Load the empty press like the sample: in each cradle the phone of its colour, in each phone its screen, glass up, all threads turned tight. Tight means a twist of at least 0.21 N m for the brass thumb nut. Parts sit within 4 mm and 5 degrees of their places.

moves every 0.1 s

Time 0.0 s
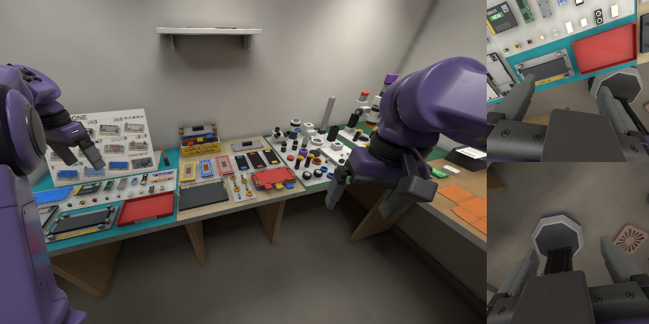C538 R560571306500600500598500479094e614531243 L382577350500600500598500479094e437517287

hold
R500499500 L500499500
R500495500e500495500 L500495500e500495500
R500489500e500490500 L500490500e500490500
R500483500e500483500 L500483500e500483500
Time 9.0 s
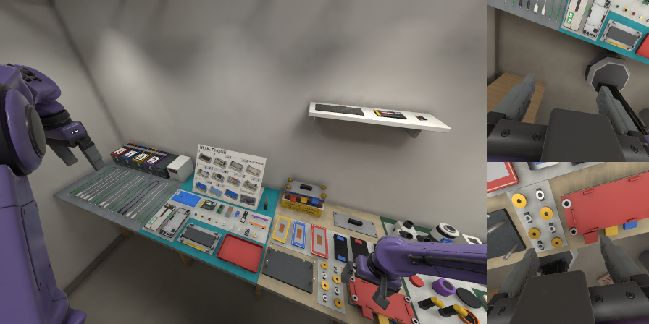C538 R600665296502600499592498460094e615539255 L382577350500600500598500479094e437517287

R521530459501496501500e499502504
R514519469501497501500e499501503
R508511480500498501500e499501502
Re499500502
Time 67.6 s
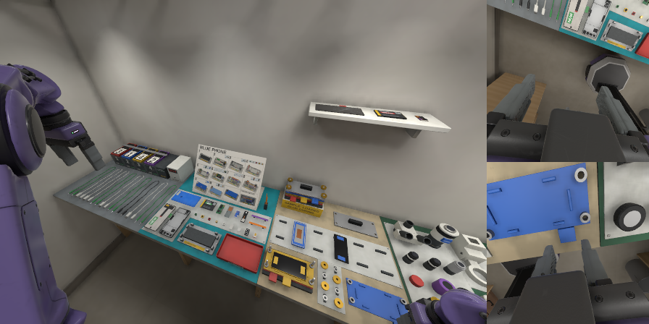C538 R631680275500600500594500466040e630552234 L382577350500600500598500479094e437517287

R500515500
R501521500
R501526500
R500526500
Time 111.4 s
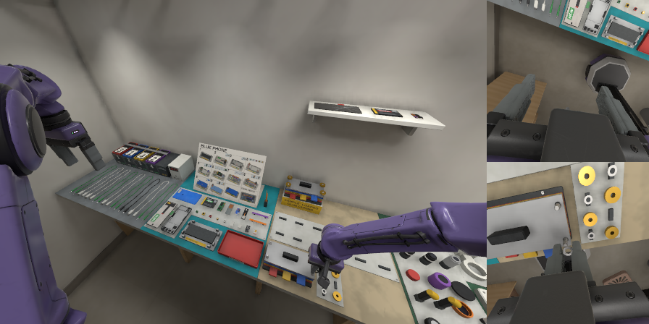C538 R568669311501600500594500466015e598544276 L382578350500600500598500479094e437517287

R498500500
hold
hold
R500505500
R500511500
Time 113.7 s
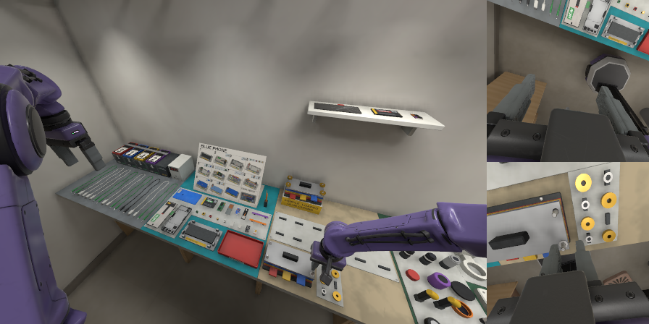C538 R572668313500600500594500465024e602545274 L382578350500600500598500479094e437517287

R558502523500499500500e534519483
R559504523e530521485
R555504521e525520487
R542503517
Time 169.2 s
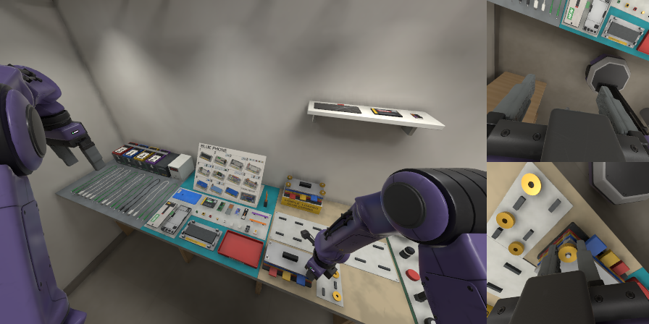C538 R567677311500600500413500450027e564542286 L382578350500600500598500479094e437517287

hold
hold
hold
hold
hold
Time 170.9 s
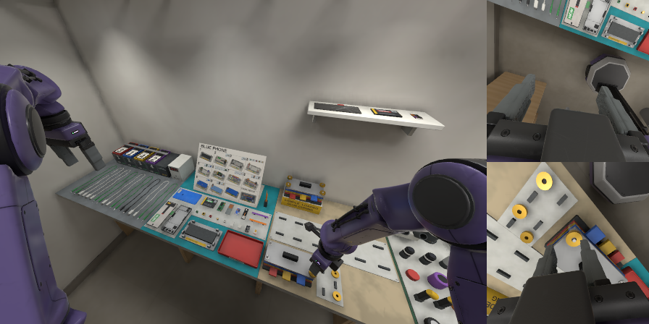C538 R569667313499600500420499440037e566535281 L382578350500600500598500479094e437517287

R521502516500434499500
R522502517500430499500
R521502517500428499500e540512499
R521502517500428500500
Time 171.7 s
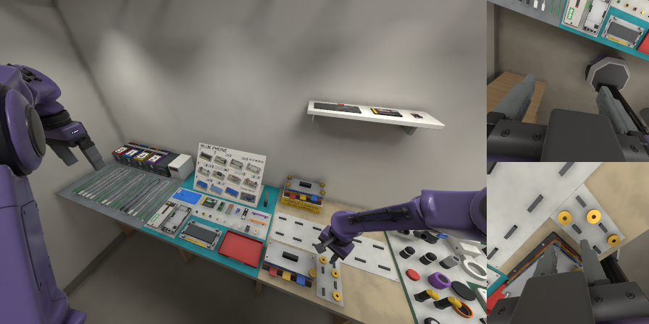C538 R583669324500600500568500426037e591543279 L382577350500600500598500479094e437517287

R517502514501445500500e535520492
R513502510500459500500e527516493
R508501506500474500500e517511495
hold
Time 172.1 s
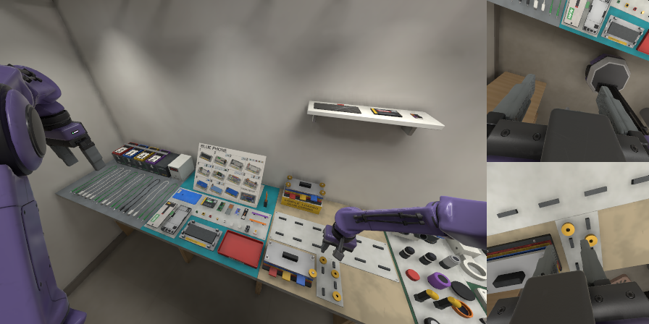C538 R587669328500600500593500464037e601549277 L382578350500600500598500479094e436517287

hold
R500499500500498500500
hold
R500500500
hold
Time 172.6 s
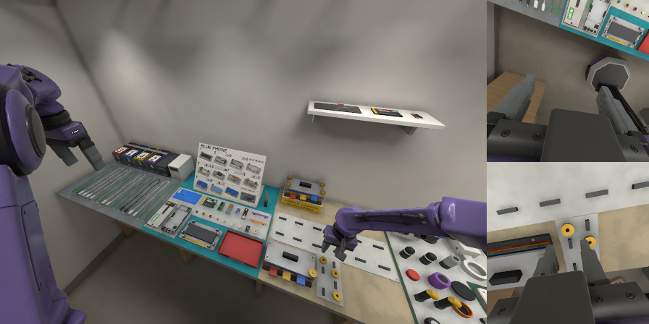C538 R588669328500600500594500467037e602549277 L382578350500600500598500479094e437517287

R500501500
R500504500
R500509500
R500518500
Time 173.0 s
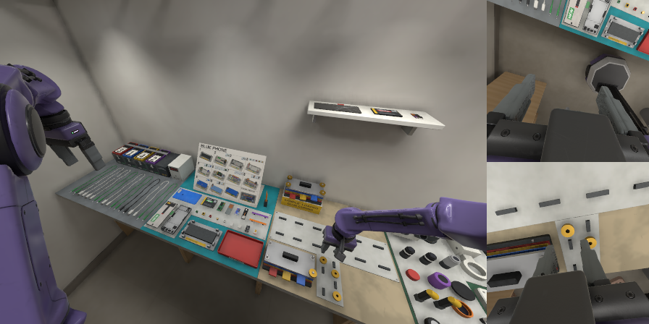C538 R587671328500600500594500467037e602550277 L382577350500600500598500479094e437517287

R500526500
R500533500
R500536500
R500537500
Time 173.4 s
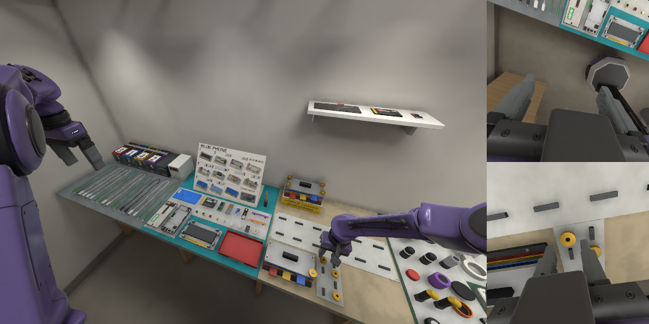C538 R587681328500600500594500466037e600556281 L382577350500600500598500479094e437517287

R500534500e496526511
R500528500e498522508
R500520500501501500500e499516505
R500512500e499509503
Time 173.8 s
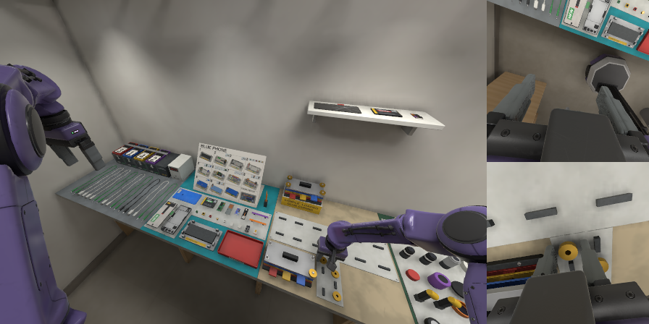C538 R587690328500600500594500466037e599564284 L382578350500600500598500479094e437517287

Re499505502
hold
hold
hold
R500499500500500500480
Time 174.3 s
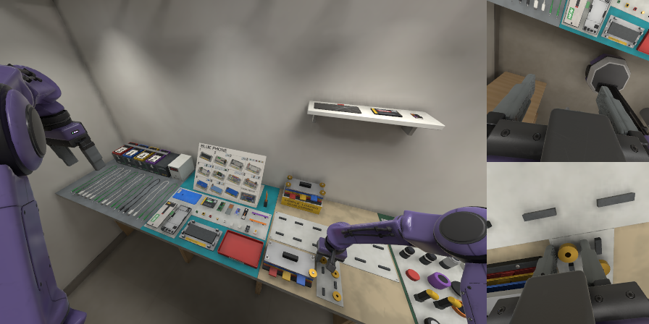C538 R587691328500600500594500466037e599565285 L382578350500600500598500479094e437517287

hold
hold
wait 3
R500493500
R500485500
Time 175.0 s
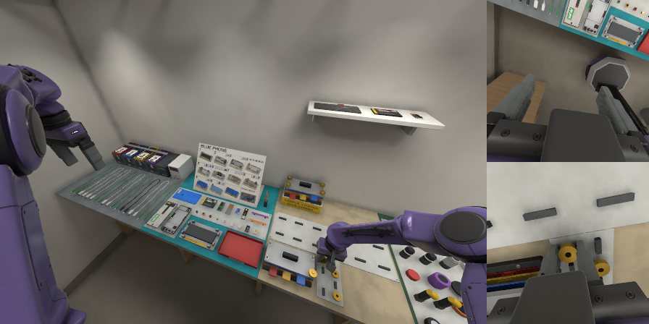C538 R587691328500600500594500466027e599564284 L382578350500600500598500479094e437517287

R500468500
R500454499500499500500
R498442500500496500500e508460479
R496439500499490500500e510462476
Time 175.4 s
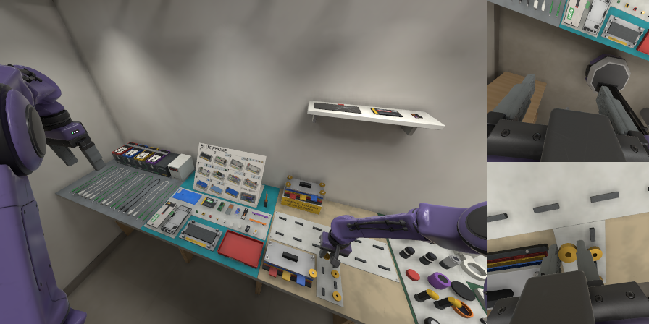C538 R587678328500600501594500467027e600555280 L382578350500600500598500479094e437517287

R489449502499475500500e511474479
R482464503499459500500e510488486
R476481505500443500500e510502494
R472492507500434500500e508511500
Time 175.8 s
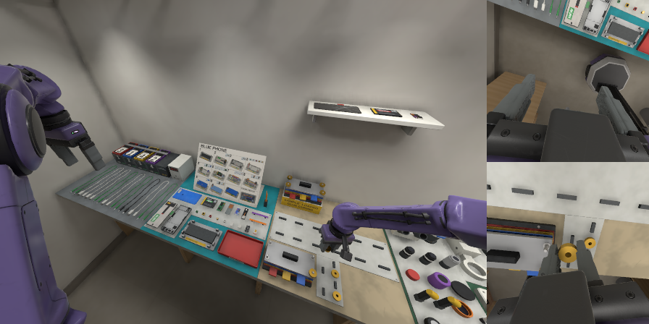C538 R582664329500600500600500504027e604548275 L382578350500600500598500479094e437517287

R470497507500429500500e508517503
R469499507500427500500e506520505
R469499507501427500500e504519506
R469500507501426500500e502519507
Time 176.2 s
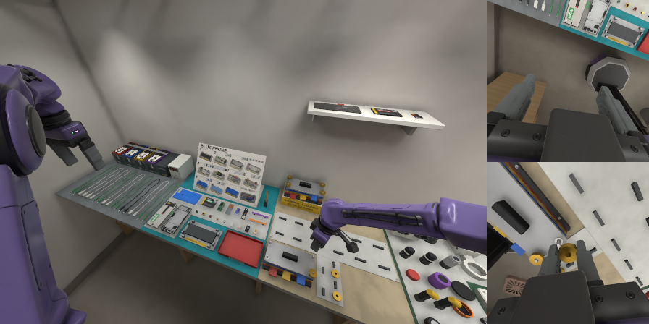C538 R573664331500600500566500575027e606554276 L382578350500600500598500479094e437517287

R469500507501426500500e500519508
R469500507500426500500e498522510
R469500507500426500500
R469500507500426500500
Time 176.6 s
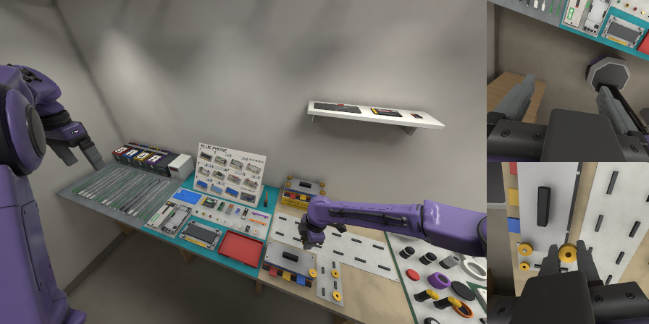C538 R563664333500600500489500599027e605561279 L382578350500600500598500479094e437517287

R469500506500426501500e494520510
R469500506500426501500e493521510
R469500506500426500500e492522510
R469500507500426500500
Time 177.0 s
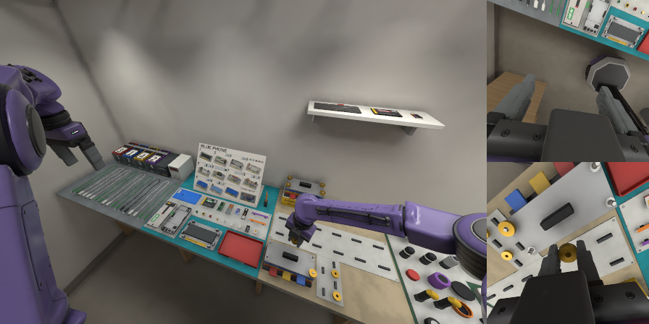C538 R554664335500600499426500567027e603567283 L382578350500600500598500479094e437517287

R469500507501426500500
R469500507500426501500e486520511
R469499507500426501500e486520510
R469499507500426500500e484519510
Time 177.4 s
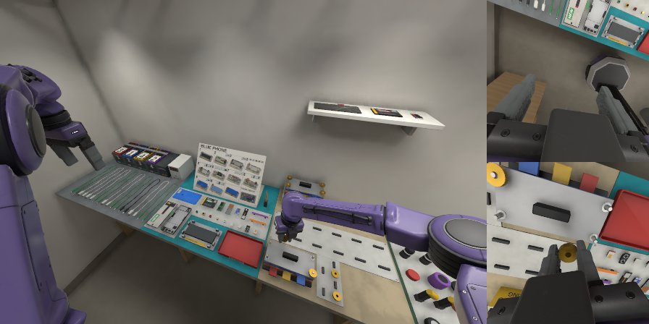C538 R542664338500600499402500480027e598574286 L382578350500600500598500479094e437517287

R471500506501429500500e485519509
R473500506501435500500
R478500504500449500500
R485500503500464500500
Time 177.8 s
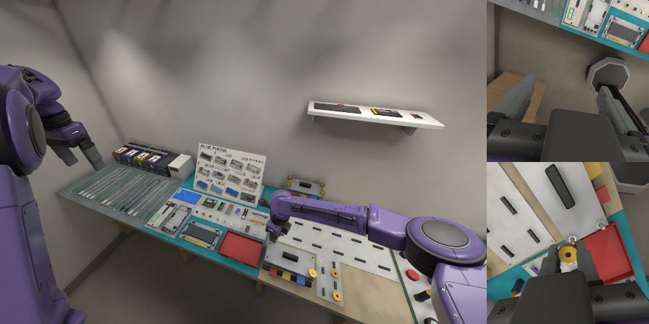C538 R534664340501600500441501419027e593579289 L382578350500600500598500479094e437517287

R491500501500479500500
hold
hold
R500499500
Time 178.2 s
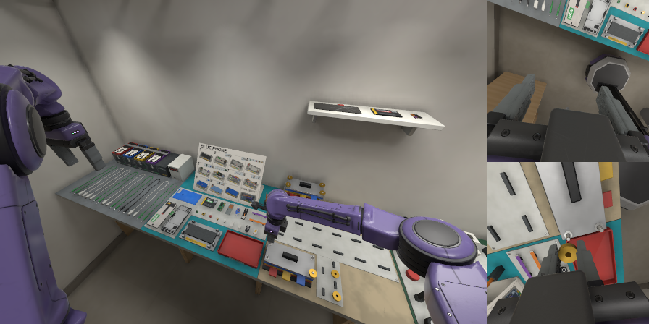C538 R531664340501600500457500410027e592580290 L382578350500600500598500479094e437517287

hold
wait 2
R500504500
R500510500
R499519500500500501500
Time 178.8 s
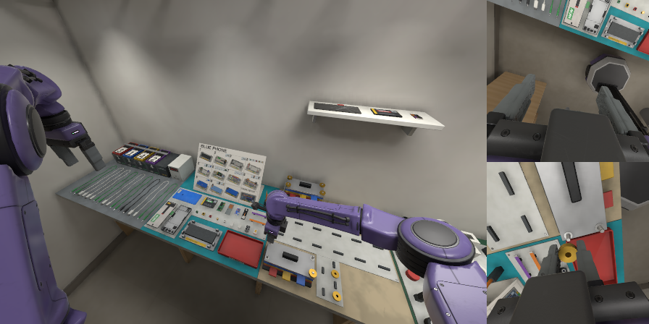C538 R531665340501600500457500410027e591580290 L382578350500600500598500479094e437517287

R499525500e496517501
R500525500e496517501
R500521499e498514500
R501517499
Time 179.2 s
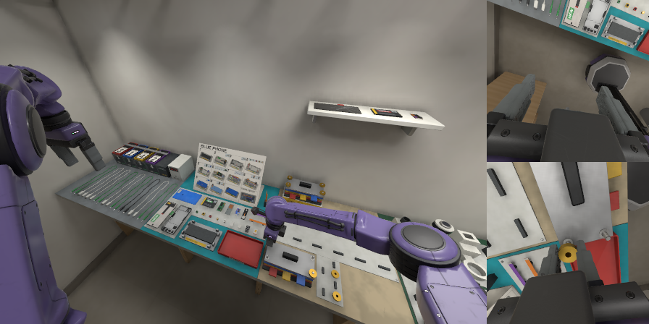C538 R531673340500600500457500410027e590585290 L382578350500600500598500479094e437517287

R500513500
R500509500
hold
hold
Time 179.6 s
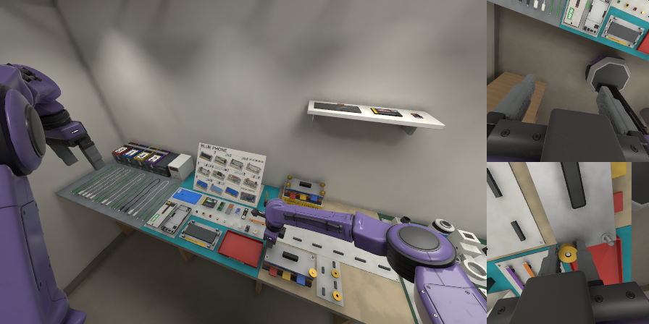C538 R531676340500600500457500410027e590587291 L382577350500600500598500479094e437517287

hold
R500501500500524500500
R500501500500548500500e498493501
R500501500500567500500
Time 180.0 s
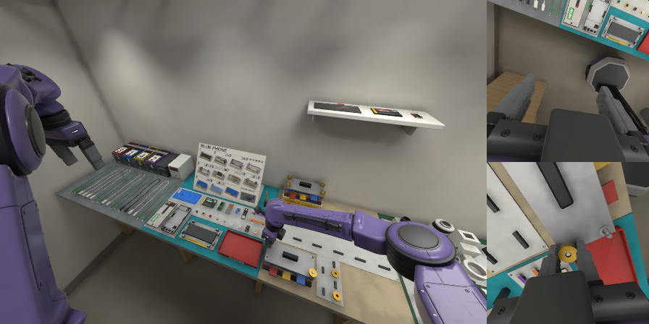C538 R531676340500600500432500426027e589586291 L382577350500600500598500479094e437517287

R500501500500574500500
R500501500500576500500e494488503
R500501500500577500500
R500501500500577500500
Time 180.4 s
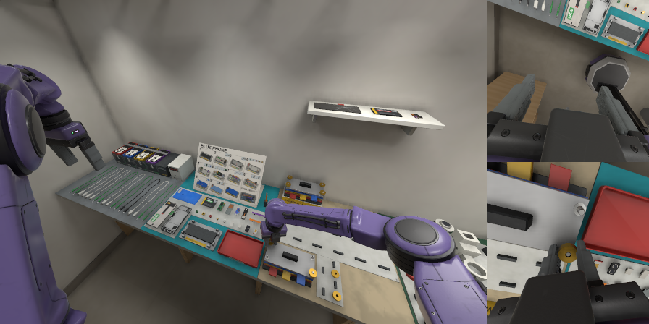C538 R531676340500600500400500502027e587582292 L382578350500600500598500479094e437517287

R500501500500577500500e493485502
R500501500500578500500
R500501500500578500500
R500501500500578500500e489483502
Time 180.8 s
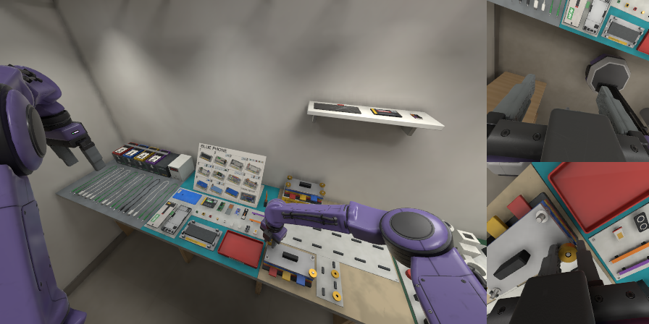C538 R531676340500600500437500577027e584577293 L382578350500600500598500479094e437517287

R500501500500577500500
R500501500500577500500
R500501500500577500500e485484502
R500501500500577500500
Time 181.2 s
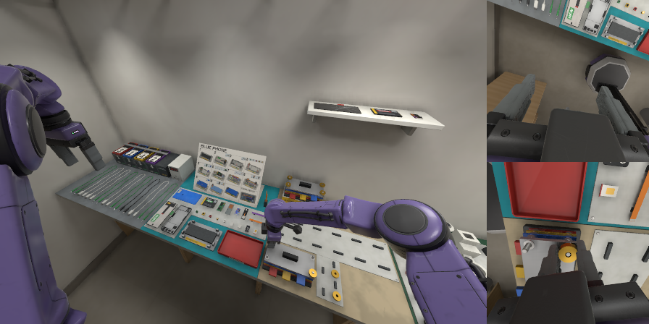C538 R531676340500600500518500598027e579571294 L382578350500600500598500479094e437517287

R499501500500577500500
R499501500500577500500e481483500
R499501500500577500500
R499501500500577500500
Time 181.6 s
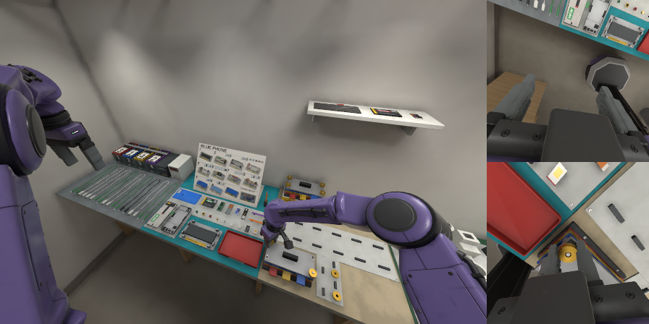C538 R531676340500600500580500559027e573565294 L382578350500600500598500479094e437517287

R499501500500577500500
R499501500500577500500e473485498
R499501500500577500500
R499501500500577500500
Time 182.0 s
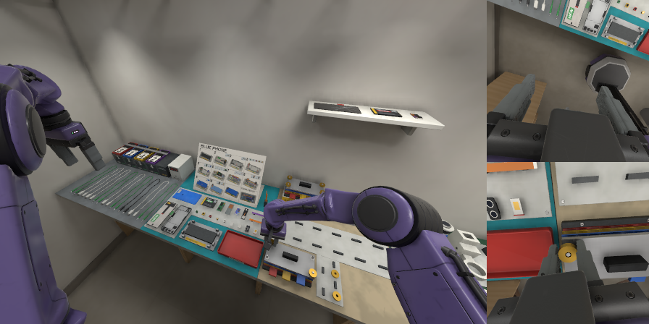C538 R531676340500600500594500467027e565560293 L382578350500600500598500479094e437517287

R499501500500577500500e473491497
R500501500500577500500e478494497
R500501500500577500500e486497498
R500501500500577500500e493499499
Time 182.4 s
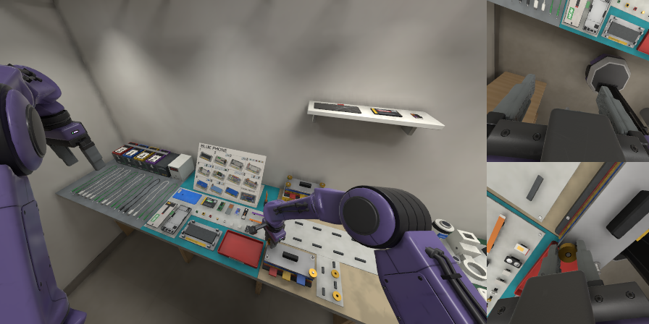C538 R531676340500600500546500411027e557557292 L382578350500600500598500479094e437517287

R500501500500578500500e492499499
R500501500500577500500
R500501500500573500510
R500501500500553500507
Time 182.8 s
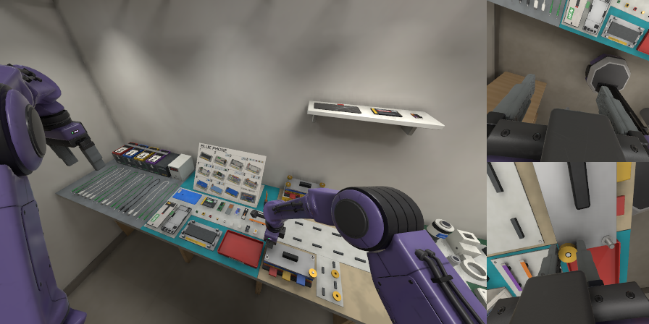C538 R531676340500600500455500411037e553557292 L382578350500600500598500479094e437517287

R500501501500530500500
R500500501
R500500500500499500500
R500500499500476500500e511501502
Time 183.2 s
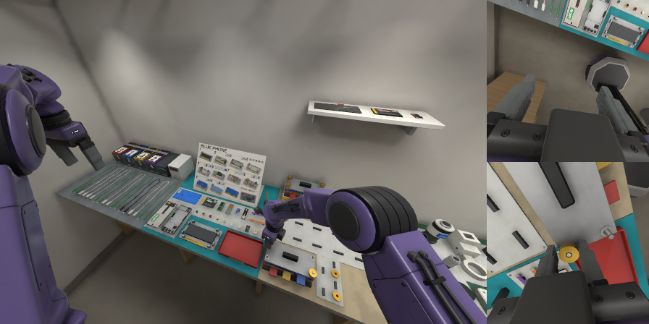C538 R531677340500600500441500420034e550556291 L382578350500600500598500479094e437517287

R499499499500451500500
R500499500500432500500
R500499500500424500500e528507505
R501500500500422500500
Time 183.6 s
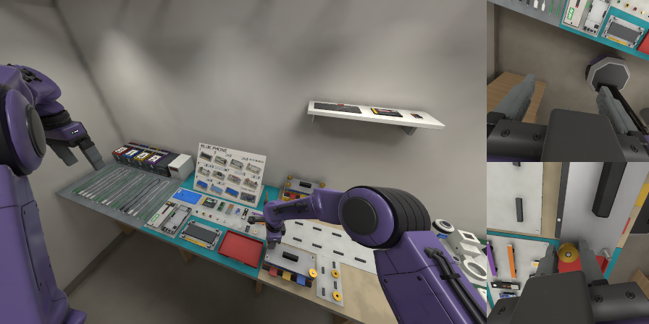C538 R531676340500600500499500400034e557557292 L382578350500600500598500479094e437517287

R500500500500422500500
R500500500500422500500e529513504
R500500500500421500500
R500500501500421500500
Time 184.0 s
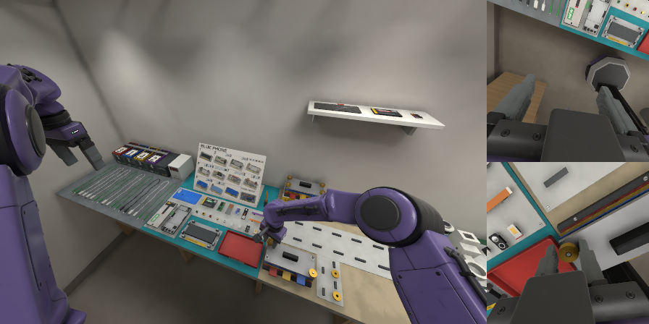C538 R531676340500600500583500444034e566561293 L382578350500600500598500479094e437517287

R500500501500421500500e527516501
R500499500500421500500
R500499500500421500500
R501500500500421500500e523519499
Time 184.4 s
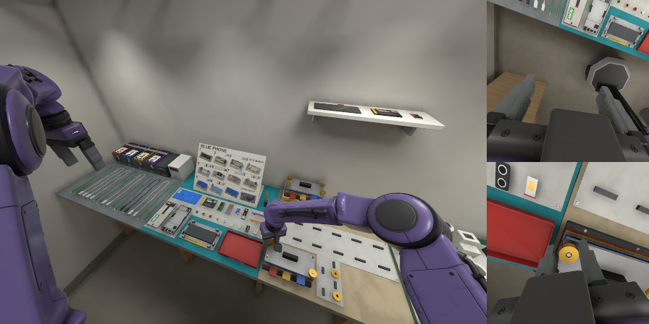C538 R531676340500600500596500530034e574566294 L382578350500600500598500479094e437517287

R500500500500422500500
R501500500500422500500e521521498
R500499500500421500500
R500500500500421500500
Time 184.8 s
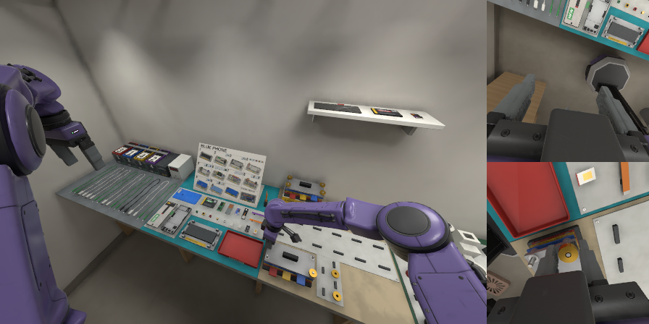C538 R531676340500600500538500592034e581572293 L382577350500600500598500479094e437517287

R500500500500421500500e514518497
R500500500500421500500
R501500500500421500500e513518497
R501500500500421500500
